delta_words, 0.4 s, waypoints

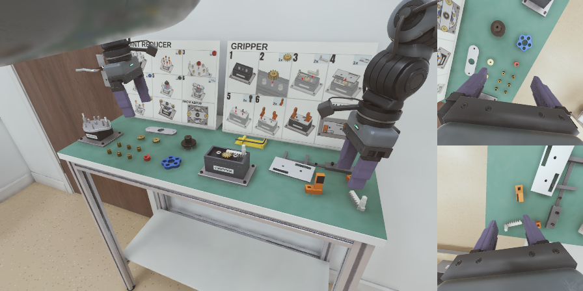R 261 330 405, -11 99 1, 8 0 100, 55. L -241 246 640, 13 99 -1, -16 1 -99, 94. Base. Camera 415, -3 52 85, 100 5 0

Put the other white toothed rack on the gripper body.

R right 34 down 8 near 20 ccw 3 tipright 6 L right 0 B500500500
